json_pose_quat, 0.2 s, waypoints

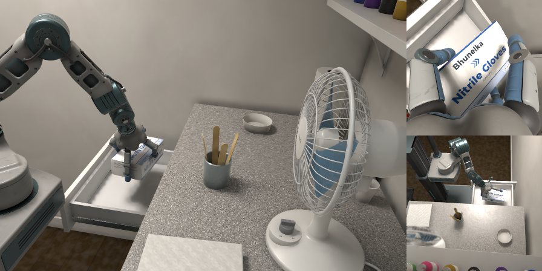R 503 -178 187, 50 1 -87, 1 -100 0, 115, tips 0 -65 157, 98 0 156, 0 68 158, -112 0 147. Camera -472 -535 844, 87 10 -49, 15 -99 7
{"arm": {"position": [0.503, -0.178, 0.187], "rotation": [0.002, -0.966, -0.006, -0.257], "gripper": 0.115, "thumb": [0.000, -0.065, 0.157], "index": [0.098, 0.000, 0.156], "middle": [0.000, 0.068, 0.158], "ring": [-0.112, 0.000, 0.147]}}

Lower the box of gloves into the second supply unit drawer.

{"arm": {"position": [0.503, -0.181, 0.133], "rotation": [0.014, -0.967, -0.056, -0.247], "gripper": 0.100, "thumb": [0.000, -0.045, 0.155], "middle": [0.000, 0.036, 0.155], "ring": [-0.106, 0.000, 0.151]}}
